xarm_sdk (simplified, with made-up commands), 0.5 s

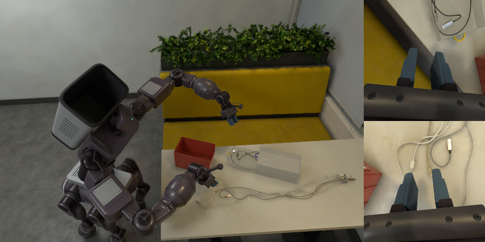R 799 28 99, 43 39 -82, 67 -74 0, 26. L 808 455 174, 52 -25 -82, -43 -90 0, 25. Camera 998 -866 1329, -29 70 -66, 93 35 -3
right.set_servo_cartesian([799.3, 28.4, 99.4, 179.8, -35.3, 42.5])
right.set_gripper_position(237)
left.set_servo_cartesian([807.8, 455.2, 173.6, -180.0, -35.1, -25.6])
left.set_gripper_position(223)

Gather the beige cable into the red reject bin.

right.set_servo_cartesian([823.6, 39.9, 38.9, 179.9, -35.2, 41.7])
right.set_gripper_position(210)
left.set_servo_cartesian([807.9, 455.2, 172.2, -180.0, -35.0, -25.6])
